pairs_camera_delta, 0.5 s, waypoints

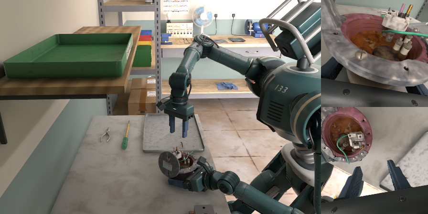R 71 98 1144, 1 92 39, -75 -25 61, 50. L 75 260 1118, -73 3 68, 64 -32 70, 99. Base. Camera 703, -1 -92 -39

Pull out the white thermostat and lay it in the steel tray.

R: position x=-12 y=+41 z=-46 rotation rx=-0.4 ry=+4.6 rz=+2.1 | L: position x=+0 y=+0 z=+0 grip=-10
